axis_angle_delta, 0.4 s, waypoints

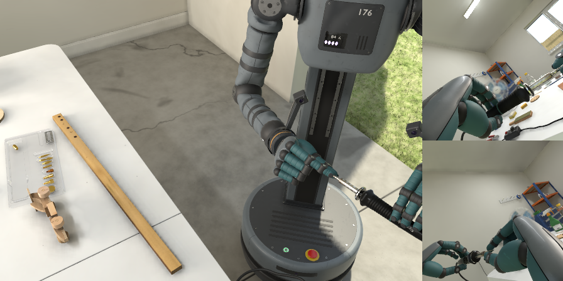R 492 -21 210, 60 80 3, 64 -50 58, 0, tips 15 37 125, 17 54 126, 7 45 63, -11 43 56, -22 42 51. L 576 96 219, 69 -44 -57, -45 37 -82, 15, tips 15 -30 124, 21 -61 125, 4 -61 126, -13 -60 122, -28 -57 109. Camera 1064 -104 771, -73 -17 -67, -22 98 0

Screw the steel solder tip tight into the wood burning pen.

right position: 0.0 0.0 0.0; rotation: -0.67 -0.73 0.14 0.5; gripper: 0.6; thumb: 0.0 -0.7 0.0; index: -0.1 0.9 0.0; middle: 0.0 0.1 0.3; ring: 0.0 -0.1 0.1; little: 0.0 0.0 0.2
left position: 0.0 0.0 0.0; rotation: -0.77 0.48 0.41 0.2; gripper: 0.1; thumb: 0.4 -2.0 -0.7; index: -0.1 1.1 -0.4; middle: 0.0 0.6 -0.3; ring: -0.1 0.2 0.0
